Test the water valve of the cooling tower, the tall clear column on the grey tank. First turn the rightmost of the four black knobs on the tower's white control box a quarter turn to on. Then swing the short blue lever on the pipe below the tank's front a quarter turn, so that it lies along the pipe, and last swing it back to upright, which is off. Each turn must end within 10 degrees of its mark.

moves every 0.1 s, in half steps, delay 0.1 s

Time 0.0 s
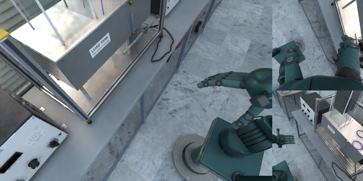C560 R554599295452587509452465581126t500424645i535574647m512574647r488574647l465574647

hold
R487502498502502504500t500503500i500496500m500496500r500496500l500496500
R466504492503504510500t500507500i500493500m500493500r500493500l500493500
R440506484504506515500t500510500i500490500m500490500r500490500l500490500
R419510478503506522500t500510499i500490499m500490499r500490499l500490499
R404516475503508527500t500509499i500490499m500490499r500490499l500490499
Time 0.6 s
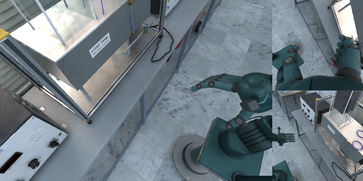C560 R546600294446583512457461582115t500432645i535565647m512565647r488565647l465565647

R396522473503508530500t500508500i500490500m500490500r500490500l500490500
R390528471502508528500t500507499i500489500m500489500r500489500l500489500
R388532473500506527500t500507499i500489500m500489500r500489500l500489500
R391536477497506525500t500507499i500488500m500488500r500488500l500488500
R389540479495506521500t500508500i500488500m500488500r500488500l500488500
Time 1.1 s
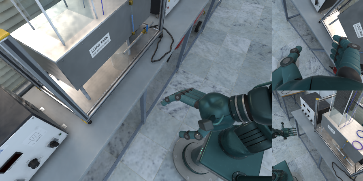C560 R519606287430569517473451583089t500442645i535549646m512549646r488549646l465549646

R391544480494506518500t500509500i500488500m500488500r500488500l500488500
R393548481494504515500t500510500i500488500m500488500r500488500l500488500
R394550482495504514500t500511500i500488500m500488500r500488500l500488500
R394554482495504511500t500512500i500488500m500488500r500488500l500488500
R394556482496504509500t500511500i500489500m500489500r500489500l500489500
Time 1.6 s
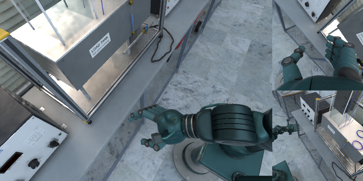C560 R490618282422560518483453587057t500454645i535529647m512529647r488529647l465529647

R396558483495504506500t500511500i500495500m500495500r500495500l500495500
R397560482496504505500t500511500i500496500m500496500r500496500l500496500
R397562484498504506500t500512500
R399564483498506506500t500512500
R400564484499506504500t500503499i500498500m500498500r500498500l500498500
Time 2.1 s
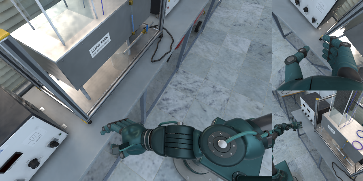C560 R464633278421558519489455588036t500468645i535522647m512522647r488522647l465522647

R401566482501506506500t500512497i500495499m500495499r500495499l500495499
R401568482502506507500t500503500i500500501m500500501r500500501l500500501
R403568481502506507500t500505500i500501500m500501500r500501500l500501500
R404568482502506507500t500507498i500499499m500499499r500499499l500499499
R407570482504506508500t500502501i500501500m500501500r500501500l500501500
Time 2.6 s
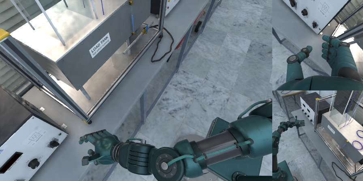C560 R442648274420555524495454588029t500474644i535521647m512521647r488521647l465521647

R407570479506506509500
R410568481506506509500t500499501
R419564483506504509500
R433554486504504508500
R447544488504504508500
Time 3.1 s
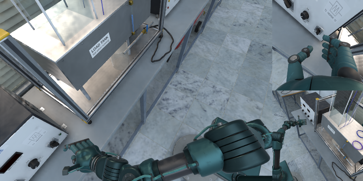C560 R419666269418548530502450586027t500476644i535522647m512522647r488522647l465522647

R466528495
R487514498
R497500500
hold
R500500500
R499502502502500501500
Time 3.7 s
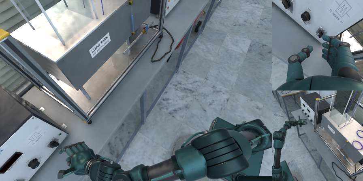C560 R414669269417546532505449586027t500476644i535522647m512522647r488522647l465522647

R488508503506502505500
R476518505514506508500
R460530508522510511500
R445536514527510514500
R433540520525510516500
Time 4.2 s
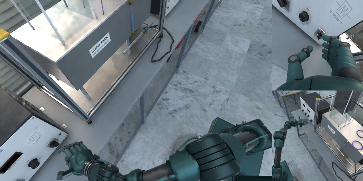C560 R409673270416537540511440579028t500476644i535522647m512522647r488522647l465522647

R430536528522510514500
R433530530516506509500
R443522530508504506500
R455514524
R467512518t500502500i500498500m500498500r500498500l500498500
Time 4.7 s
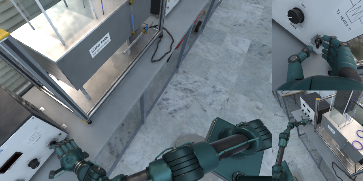C560 R393681277416525549521431570028t500476644i535522647m512522647r488522647l465522647

R481506513t500505500i500495500m500495500r500495500l500495500
R489504505i500495500m500495500r500495500l500495500
Rt500505500i500495500m500495500r500495500l500495500
Rt500505500i500495500m500495500r500495500l500495500
Rt500505500i500495500m500499500r500499500l500495500
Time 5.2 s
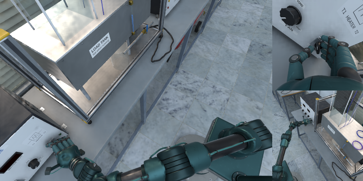C560 R389682279416524549521431570020t500480644i535517647m512517647r488518647l465517647

R500502500t500505500i500495500l500495500
Rt500505500i500495500l500495500
Rt500505500
Rt500506498i500498499m500495499r500495499l500498499
R500500500487502508500t500512494i500496498m500492498r500492498l500496498
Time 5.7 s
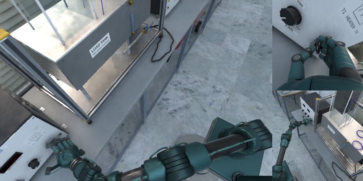C560 R389682279416524549521431570014t500486644i535510647m512517647r488518647l465510647

R500500500467508518500t500515492i500495497m500491497r500490497l500495497
R499502502442516532500
R500502500422522542500t500515493i500497499m500489497r500489497l500497499
R500502500412524550500m500489497
R502502501408524552500t500515493i500498500m500487496l500498500
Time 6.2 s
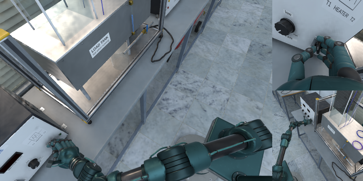C560 R389681279416524549542473586008t500489643i535505644m512518648r488513647l465505644

R502502501407524553500t500516492i500498499m500486495r500493497l500498499
R502502501408524552500i500497499m500485495r500492497l500497499
R502504501415522545500t500514493i500498500m500486495l500498500
R501504498428518537500t500512494i500500501m500487495l500500501
R501506498453512523500t500511495
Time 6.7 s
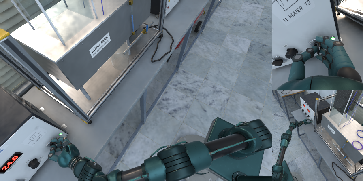C560 R389681280415524547552556565006t500491642i535502644m512517648r488514647l465502644

R501506498479506512500t500509496i500501500m500489496r500492497l500501500
Ri500501500m500492497l500501500
Rt500508497
Rt500508497i500502501m500493498r500492497l500502501
Rt500505498i500501500m500495498r500494498l500501500
R500504497504498495500t500502499i500499500m500499499r500498499l500499500
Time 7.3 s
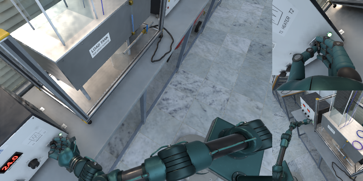C560 R389681280415524548549569553006t500490643i535504645m512514647r488514647l465504645

R501504498506498495500t500500499i500499500m500501500r500501500l500499500
R501504498505498496500i500501500l500501500
R502502497t500499500m500501500r500501500
R506498495i500502500r500502500l500502500
R517494490501498498500t500498500i500504500m500504500r500504500l500504500
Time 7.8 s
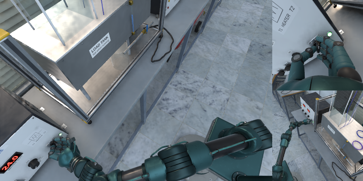C560 R390682279415524547550567555010t500488643i535504644m512516647r488516647l465504644

R535486483502498497500t500492500i500511501m500506500r500506500l500511501
R552476476503498492500t500487501i500515502m500508500r500507500l500515502
R560468472507494483500t500489501i500513502m500505500l500513502
R562464476510492475500t500493501i500509501m500502499r500502499l500509501
R555464483512490469500m500499499
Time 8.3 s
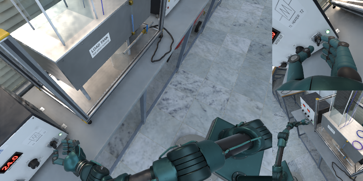C560 R400677274416529546553561560027t500478644i535519646m512523647r488523647l465519646

R546468484512490467500
R538470488512490467500
R531474491511490468500t500499500
R525476496509492474500
R517482497507494480500
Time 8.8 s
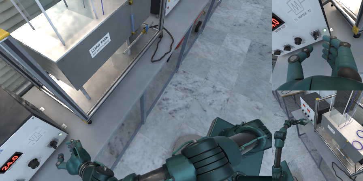C560 R412669271422547542561537570028t500476644i535522646m512522646r488523646l465522646

R510492497504496488500
hold
R502500501501500498500
hold
hold
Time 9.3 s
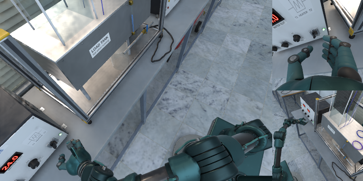C560 R413668271424550542561532572028t500476644i535522646m512522646r488523646l465522646

Rt500496501i500506502m500503501r500503501l500506502
Rt500483505i500526504m500517504r500516504l500526504
Rt500468505i500551499m500533504r500532504l500551499
Rt500456501i500562489m500544500r500544500l500562489
Rt500460497i500550484l500550484
Rt500471495i500529486m500522495r500523495l500529486
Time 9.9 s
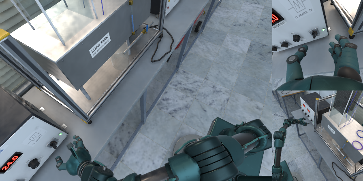C560 R413668271424550542561532572094t500447650i535577645m512559651r488559651l465577645

Ri500513491m500510497r500510497l500513491
Rt500490496i500510492l500510492
Rt500495498i500508494m500501500r500501500l500508494
R510496510t500500499m500496500r500496500
R524490528501500496500t500505499m500492500r500492500
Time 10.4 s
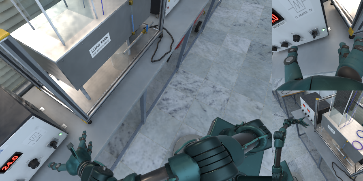C560 R413668271424550542561532572126t500426645i535600631m512574647r488574647l465600631

R542480548502500494500t500509499m500490499r500490499
R554478565503500492500t500510499m500490499r500490499
R565474580503500492500t500509499m500490499r500490499
R570474591503498490500t500508500m500489500r500490500
R570472598503498490500t500507500m500489500r500489500
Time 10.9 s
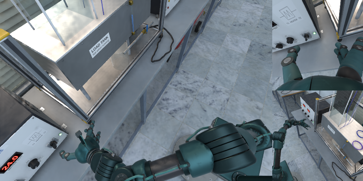C560 R423664283426552543563528573105t500436645i535603629m512559646r488559646l465603629

R566474600503498490500t500507499m500489500r500489500
R563474603503498492500t500507499m500489500r500488500
R562474605503498492500t500508499m500488500r500488500
R559476605502498494500t500509500m500488500r500488500
R557478606504498495500t500510500m500488500r500488500
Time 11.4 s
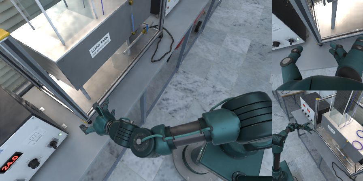C560 R440657308429556543563522575080t500445644i535603629m512543646r488543646l465603629

R557478606504498495500t500511500m500488500r500488500
R557480608504498495500t500511500m500488500r500488500
R557480608504498495500t500510500m500490500r500490500
R557480608505498496500t500510500m500495500r500495500
R557480606505498496500t500511500m500497500r500496500
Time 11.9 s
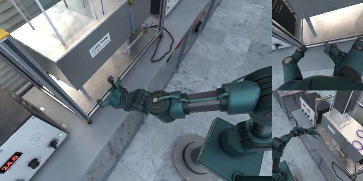C560 R454652335431558543562517577051t500457644i535603629m512526646r488526646l465603629

R558482607t500512500r500498500
R560482608502500497500t500512500
R559482605505500496500t500501500m500499500r500499500
R559482605505500496500t500508498i500498501m500492498r500493498l500498501
R561484606505500496500t500502500i500500499m500499500r500500501l500500499
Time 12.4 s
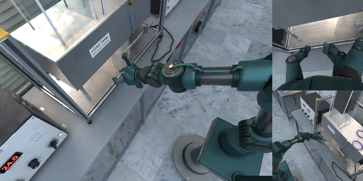C560 R470647364432558545562512578035t500469645i535603629m512522646r488522646l465603629

R562484605504502498500t500505500i500501499r500501501l500501499
R564484606504502498500t500502500r500502501
R564484606504502498500t500509498i500498502m500495499r500494498l500498502
R564484606504500498500t500501500i500499501m500501500r500501499l500499501
R566486603504500498500t500502500m500499500r500500499
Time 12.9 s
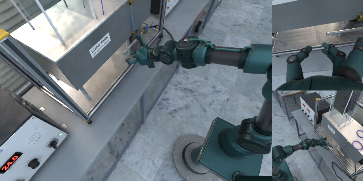C560 R486643390434558548563508578026t500475644i535602630m512519646r488519646l465602630

R568488604504500498500i500501499m500504501r500504501l500501499
R566488603506502499500
R566486603506502499500
R569488602506502499500m500501500
R570486601506500499500
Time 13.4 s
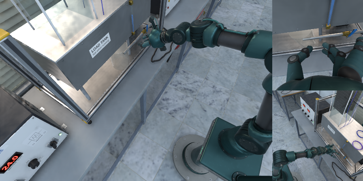C560 R501640413435557550563504578028t500476644i535602629m512522647r488522646l465602629

R568490594506500499500
R564490589504500501500
R553492573504500501500
R542494558
R527494534503500500500
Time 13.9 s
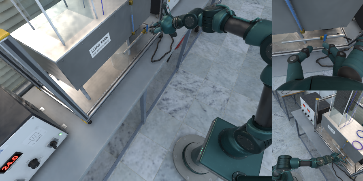C560 R518637437435555552563501578028t500476644i535602629m512522646r488522647l465602629

R513498517
hold
hold
R499502502
R492510511502496501500
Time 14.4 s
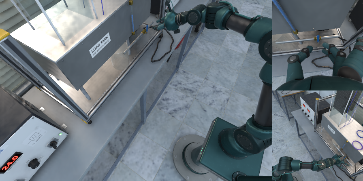C560 R521637440435555553563500578028t500476644i535602629m512522646r488522647l465602629

R481520523502490501500
R468530536500488503500
R459534539500488503500
R457536538502490501500
R463530530502494501500
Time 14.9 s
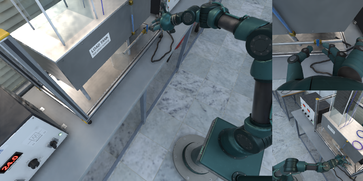C560 R514643447430553548557500582028t500476644i535602629m512522646r488522647l465602629

R470524520
R477516515m500499500r500498500
R486510509t500504500m500495500r500495500
R491506506
Rm500495500r500495500
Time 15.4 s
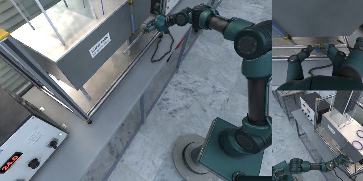C560 R508647452429553547555500583025t500477644i535602629m512520647r488519647l465602629

Rt500504500m500495500r500495500
Rt500504500m500495500r500495500
Rm500495500r500495500
Rt500504501m500495500r500495500
Rt500504501m500496500
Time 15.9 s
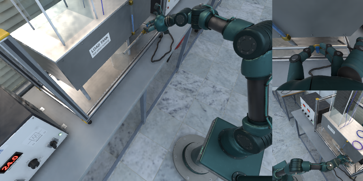C560 R508648452429553547555500583013t500482644i535602629m512512647r488513647l465602629

Rr500500499
Rt500505500r500500499
Rt500504498m500497499r500495498
R500500497504500498500t500510495i500495504m500492496r500489496l500495504
R498500493513500492500t500516492i500494505m500486494r500483494l500494505
R494500488522500487500i500494505m500487494l500494505
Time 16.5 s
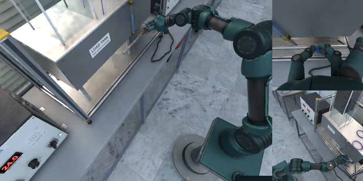C560 R508648452429553547555499583007t500485644i535602630m512509646r488512646l465602630

R489502482530500480500t500515493i500494505m500486494r500483493l500494505
R487504478534500478500i500494505l500494505
R486506475535500476500t500513494i500493505l500493505
R487508478535500476500i500493504m500487494r500483493l500493504
R487510478536500474500t500512494i500493504l500493504
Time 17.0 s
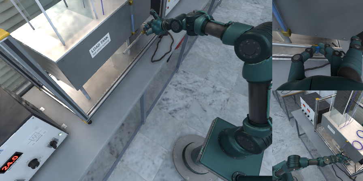C560 R506648449437550560553471580005t500488643i535592637m512509646r488512647l465592637

R488512479537500477500i500493504m500488495r500484493l500493504
R488514479537500477500t500512495i500493504l500493504
R488516479535500476500i500493504l500493504
R488520479535500476500t500511495
R489522482535500476500i500497501l500497501
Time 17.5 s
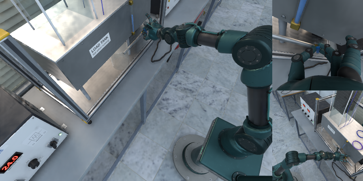C560 R503650446447541574543438565005t500488643i535582643m512509646r488512647l465582643

R492522484535500476500
R491524486535500476500
R492526487535502476500t500510495i500499500m500489495l500499500
R494528488535502476500
R494528491537500477500t500510496m500490495
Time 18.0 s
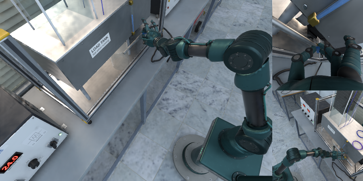C560 R502654443454527585528414542005t500487643i535578645m512508646r488512647l465578645

R496530492535500476500
R498532493535500476500
R498530496534500478500
R501526498527500483500
R501520498518500489500
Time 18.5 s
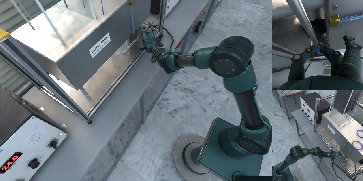C560 R501658442458509590510401514005t500487643i535578645m512508646r488513647l465578645

R501514498508500493500
hold
hold
R501502498496500502500
R501496498492500504500
